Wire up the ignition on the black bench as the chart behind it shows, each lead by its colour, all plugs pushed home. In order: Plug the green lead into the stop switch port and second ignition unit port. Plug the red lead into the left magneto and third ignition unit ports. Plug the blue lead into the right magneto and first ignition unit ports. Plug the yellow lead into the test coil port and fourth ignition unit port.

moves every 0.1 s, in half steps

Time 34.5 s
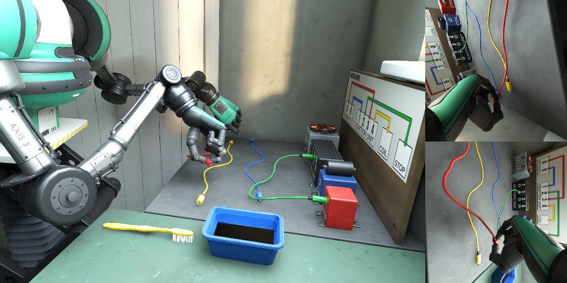C519 R498568400508585447589518542002t517534606i519558607m507545562r490543556l478542551e436560352 L518573492543565563443465574002t518466606i519442607m507455562r490457556l478458551e411539511

R586492532500462504500t502516490i503487492 L547482485529518514500t501488494i501511494
R587500535502460501500t502517489i503485491e561472495 L553492483528520512500t501486493i502513492
R588500533504462500500e574462475 L555496482528522512500t502485491i503514491
R585502529508464497500e575456462 L557500483528522512500t502484490i503515490
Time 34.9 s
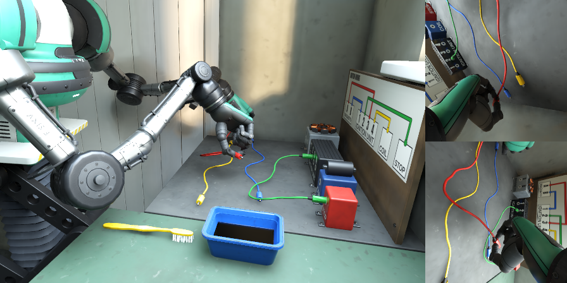C519 R518566408521585452572520566002t517534606i519558607m507545562r490543556l478542551e449553352 L530569489546554570459443571002t518465606i519442607m507455563r490457556l478458551e426539507

R581504525511466494500e564456457 L558500481528524510500t502482490i503517490
R575508523515468489500e551462452 L558500481525524508500
R571508523521470487500e533472458 L560500482522526509500
R569508522523472486500 L563502483517530511500
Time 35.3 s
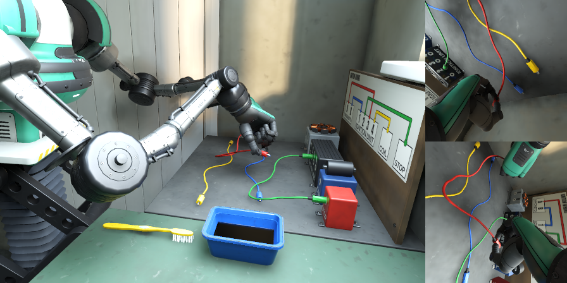C519 R534567414536587465556510582002t517535606i519558607m507545562r490543556l478542551e460545344 L542569486555544571475428564002t518466607i518442608m507455563r490457556l478458551e438538501

R569508522523470486500 L569504481511532511500
R567510522523470486500 L571506480507534509500
R565512521525470487500 L571508480505534509500
R561516515525472487500 L569510481502534510500
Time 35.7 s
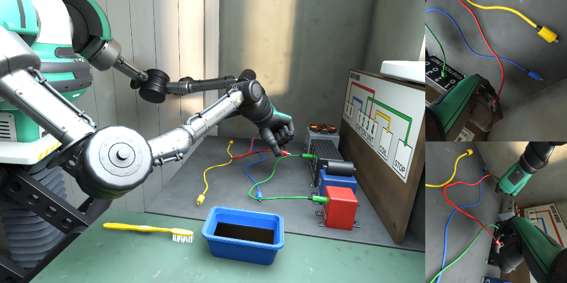C519 R549568420549586488538492592002t517535606i519558607m507545562r490543556l478542551e462543342 L557571482567544560495422562002t518466607i518442608m507455563r490457556l478458551e450534494

R556520511527474487500 L565514484502532512500
R546524504526476489500 L557520487499528513500
R538524498526480489500 L546524489498524510500
R528520496520484493500 L532520492497516507500
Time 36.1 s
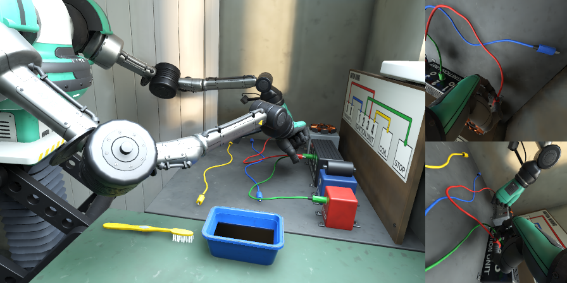C519 R558571422555583508523475594002t517535606i519558608m507545562r490543556l478542551e464541341 L569574479573549548512422561002t518466607i518442608m507455563r490457556l478458551e460528485

R517514496513490495500 L518514493498510506500
R507504499t503515491i502486492 L508504497
Rt503511494i501490495r500500499 Lt501486492i503513491
R500500500t502507496i500493497 Lt501491495i502509494m500500499
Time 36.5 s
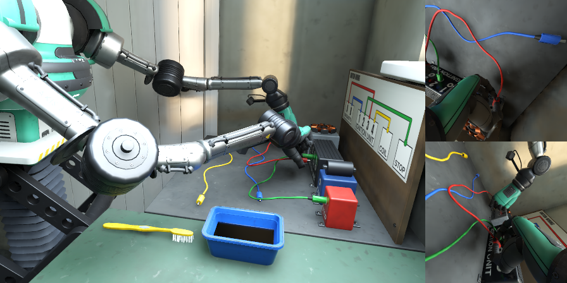C519 R562573422557580518516468593002t517535606i519558608m507545562r490543556l478542551e465540341 L572577478574552543519423561002t518466607i518442608m507455563r490457556l478458551e463526482

Lt501492496i502508495
Ri501494497
hold
L500500500
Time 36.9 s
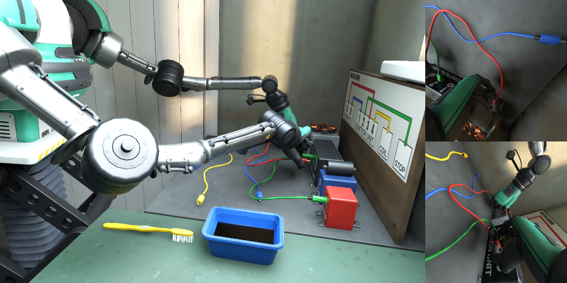C519 R562573422557580518517468593002t518534606i518558608m507545562r490543555l478542551e465540341 L572577478574552543519423561002t518466606i519443608m507455562r490457556l478458551e463526482

R497498501
R497498503
hold
hold
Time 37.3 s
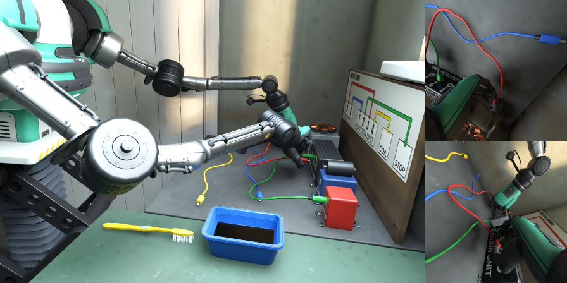C519 R561573422557580518517468593002t518534606i518558608m507545562r490543555l478542551e465540341 L572577478574552543519423561002t518466606i519443608m507455562r490457556l478458551e463526482

hold
R503502497501498498500 L500498496499504497500
R508504497502494496500 L503496493499508497500
R513502495 L508498492499508497500
R517500496499496497500 L513496490
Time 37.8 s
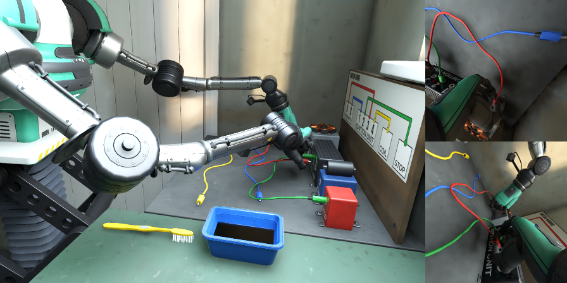C519 R563574422558579520514467593002t518534606i518558608m507545562r490543555l478542551e465539341 L573576476576551540520423561002t518466606i519443608m507455562r490457556l478458551e463526482

R518500494 L515498491500502500500
R516502492 L514498493
R515500489t500508496i501493496 L514498493t500491496i501509495m500500501
R515500491t500510495i502491495 L516500494t500489495i501511494
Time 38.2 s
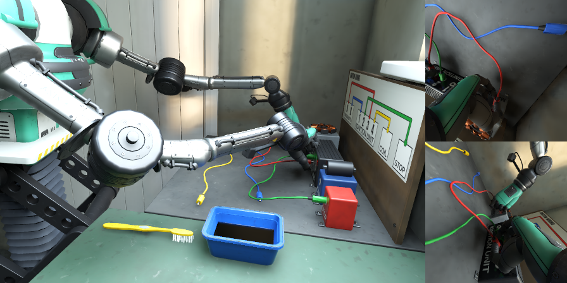C519 R565574421558579520512467594002t519535606i518558608m507545562r490543555l478542551e467538343 L575576475576551539520423561002t519466606i519442607m507455562r490457556l478458551e465524479

Rt500512494i502489494 Lt500487494i502512493
Rt500513493i503488493 Lt500485493i503514492
Rt500515492i503486491 Lt500484491i503515490
Rt500516491i502484490 Lt501482490i504516489
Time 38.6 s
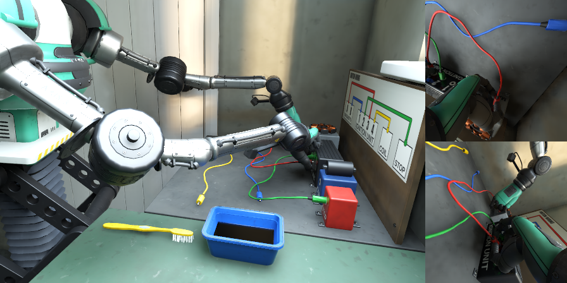C519 R566574420559579519513467594001t519535605i524557608m507545562r490543555l478542551e467537343 L576576475576551539521423560002t519466606i519443607m507455563r490457556l478458551e465523478

Ri498485490 Lt500482490
L505500498
hold
hold
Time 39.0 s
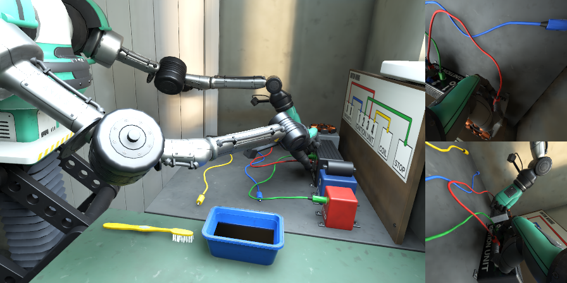C519 R566574420558579520512467594002t518535606i518558608m507545562r490543555l478542551e467537343 L576576475576551539521423561002t519466607i518443607m507455563r490457556l478458551e465523478

R506502496t501512493i503488492 Lt500486493i503513493
R503502499t500504498i501495498 L503500499t500495498i501505498
R499500502t499499500i498501500 L500502500t500501500i500499500
R495502507t499498500i495502500 L499502502
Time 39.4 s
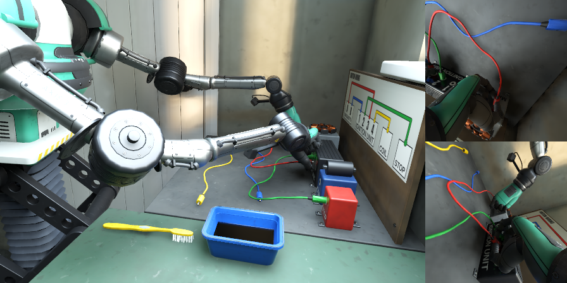C519 R566574420559579519513467594002t518535606i520558608m507545562r490543555l478542551e467538343 L576576475576551539520423560003t519466607i519443607m507455563r490457556l478458551e465524478

R493502506500502500500t500498500i498503500e500498494 L494502504499500497500t500502500i500498500
R491502507500504500500t500497501e498502490 L490500504499498497500t500503500i500498500
R482500506500508500500t500498500i499502500 L482502507500496496500
R475504507500512500500 L478500506499494493500t500501500
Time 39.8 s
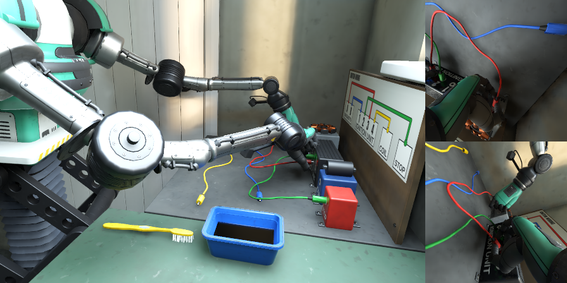C519 R564574422559579518515467593007t518531606i518561608m507545562r490543555l478542551e466538341 L574577476577550540518423561007t519469606i518440607m507455563r490457556l478458551e463526481

R476500505500512500500m500499502r500499501l500499501 L478500506499496493500t500499500i500499500m500501502r500501501l500501501
R481500505500508500500t500501501i500501500m500499506r500497503 L486498503498496495500t499499500m500501505r500501502
Rm500500507r500499505l500499504 L493500501i500498500m500500506r500502506l501502505
R497502501500502500500m500500506r500499504l501497505 L497500501m500500506r500501504l501501504
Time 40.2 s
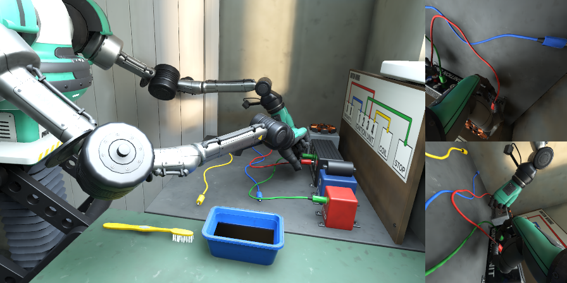C519 R560574422560579515521467592007t518532606i518562608m507544567r490541558l478541552e463542340 L571577476578547541514423563006t519469607i518439607m507456567r490458558l478460552e459530485

Rm500500506r500499507l501499506 Lt499500500m500500506r500503504l501502504
Rr500499505 Lm500501505r500501505l501502503
Rt499500500m499499503r500500504l500501503 Ll501501503
R500498500r500500502l500500502
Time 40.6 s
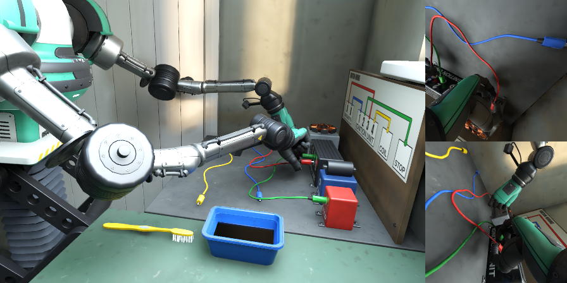C519 R560575423560579514521467592006t518532607i518562608m507544573r490540565l478540558e463542340 L571577477578547541514423562007t518469607i518438607m507456573r490460564l479462558e458530485

R501498498m500500501
R501498498 L499498502r500500501l500499501
hold
R500498500
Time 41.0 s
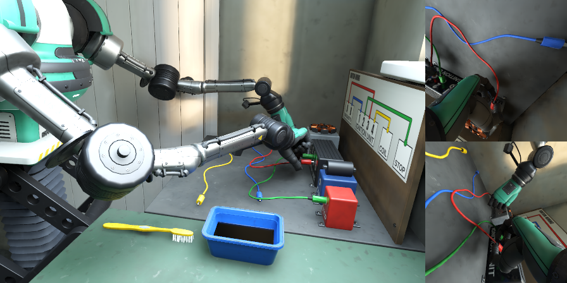C519 R560574422560579514521467592006t517532607i518562608m507544574r490540566l478539559e463542340 L571577477578547541514423562007t518469607i518438607m507456574r490460566l479461559e458530486

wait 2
Rt500505500i500495500 L499500497t500495500i500504501
R500500500 L499502497
R500502500i500495500 L499504497i500505500
Ri501494500 Lt500498500i501505500
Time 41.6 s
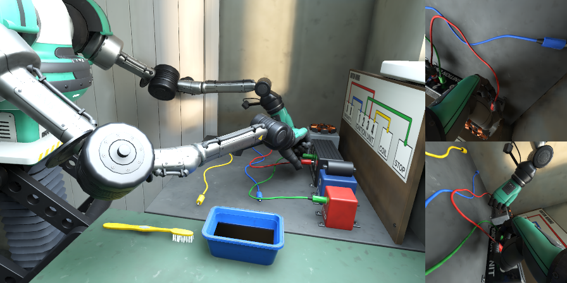C519 R560574422560579514521467592000t517536607i518558608m507544574r490540566l478539559e463542340 L571577477578547541514423562001t518465607i518441608m507456574r490460566l479461559e458530486

Ri501494500 Li501505500
R497500501i501494499 L501500498t500499500i501505500
Rt501501498i501496497 Lt500498500i500505499
R500500500t502512493i503488492m500500498r500501498l501500498 Lt500497500i500505499
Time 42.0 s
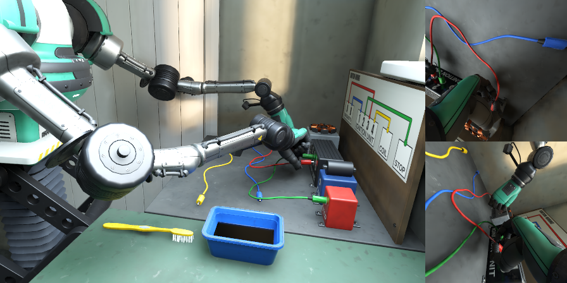C519 R560575423560579514521467592000t517536607i519553608m507544574r490540566l478539559e463542340 L571577476578548541514423562000t518463607i519447608m507456574r490460566l479461559e458530485

Rt503520487i504482486m500500497r500500497 Lt500501499i500501499
Rt504523485i505480485m500500497l501501497 Lt501493496i502508495m500500499r500500499l500500499
Ri505480484m500500497r500500497 Lt502484490i504515489m500500497r500500497l500500498
Rm500500497r500500497l501500498 Lt503477485i504520484l500500497
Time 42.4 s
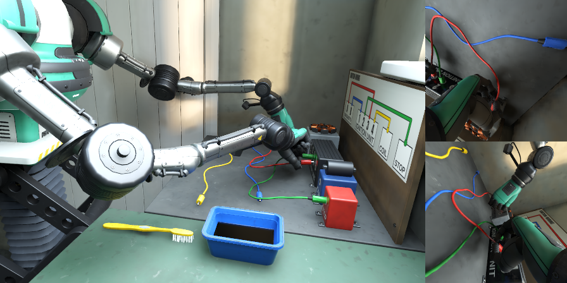C519 R560575423560579514521467592000t517536607i519553608m507544571r490540563l479540556e463542340 L571577476578547541514423562000t518463606i520448608m507456573r490460565l479461558e458530485

Ri505479483m500500497r500500497l500500498 L500498500m500500497r500500497
R503496499m500500497r500500497l500500498 Lt502482489i503516488m500500497r500500497l501499497
R505496498 L504496502502500501500t501487493i502513492m500500497r500500497
R509494495t504524483m500500497r500501497l500501498 L508496501t501490495i502510494m500500497r500500497l501499498
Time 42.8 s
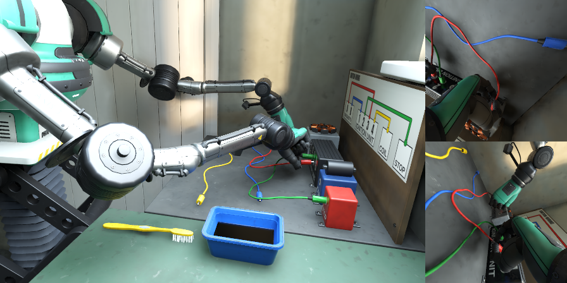C519 R560574423560579514521467592000t518536607i519552608m507544567r490540559l479540554e463542340 L571577477578547542514423562000t518462606i520448607m507456569r490460561l479460555e459530485

R514496493 L512496497m500500497r500500497l500500498
R517496490499502497500m500500497l500501498 L516498492t501488494i502512493m500500497l500500498
R522498490 L519500491t502485492i503514491m500500497r500499497l500500498
R525500487m500501498r499501499l500501498 L524500490t502483491i504515490m500500497l500499498
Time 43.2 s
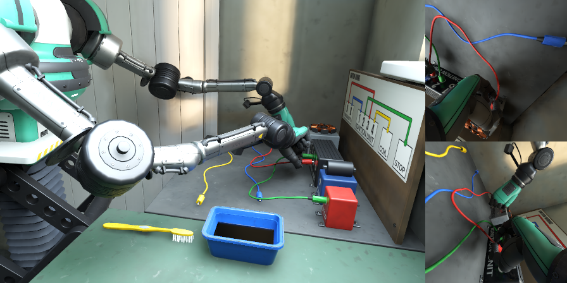C519 R561574422561578514521468592000t519536608i519552607m507544564r490541557l478541552e464541341 L571577477577548542514423562000t518462605i519448607m507456565r490460558l479460552e460529483

R525502487 L524500490t502482489i504517488m500499498
R523502488i504481487 L524500490t502480488i504518487r499499499
R520502489i504483489r500502499 L519500491t502479487i504519486r499498499l500499500
hold
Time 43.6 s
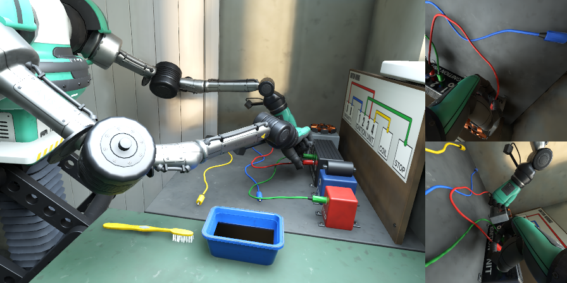C519 R562573422561578514521468592000t523535608i520549604m507545563r490542556l478542551e465540341 L573577477577548542514423562000t518462605i520448606m507455563r490459556l478459551e461528482

hold
Rt500524483i503484490 L515498491t502480488i504519487
R516502492t499518488i502492495m500500502r500499502l500499501 L512498492t501487493i502511492m500500502r500500502l500501501
R513502495500500500500t496503496i499507502m500500504r500499504l501499503 L509498495t500500499i500496499m500502507r500501503l501501502
